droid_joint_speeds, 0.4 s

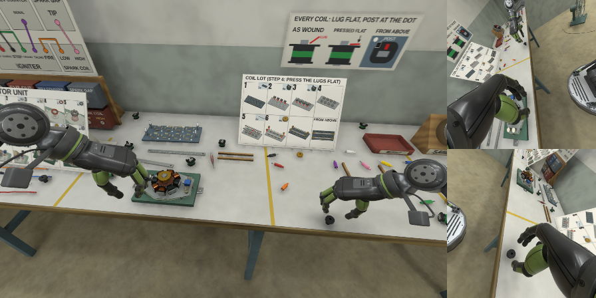R joints 74 71 -87 99 112 -51 -53, 447 -287 871, 1 0 -100, 36 93 1, 41, tips 15 18 124, 23 75 125, 6 75 125, -10 41 66, -22 39 60. L joints 123 81 -117 123 116 -60 -33, 360 253 1006, -1 1 -100, -36 93 1, 24, tips 15 -27 124, 24 -66 125, 6 -66 126, -10 -41 66, -21 -39 60. Torso joints 404. Base. Head 6 41. Camera 105 8 1381, 75 7 -66, 10 -100 0

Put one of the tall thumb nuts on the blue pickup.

[-0.04, -0.13, -0.11, -0.14, 0.07, 0.03, -0.27, 0.57, 0.000, 0.000, 0.000, 0.000, 0.000, 0.000, 0.000, 0.000, 0.000, 0.000, 0.000, 0.000, 0.000, 0.000, 0.000, -0.01, 0.00, 0.00, 0.00, -0.01, 0.01, 0.00, 0.75, 0.000, 0.000, 0.000, 0.000, 0.000, 0.000, 0.000, 0.000, 0.000, 0.000, 0.000, 0.000, 0.000, 0.000, 0.000, 0.004, 0.000, 0.000, 0.000, 0.00, 0.00]
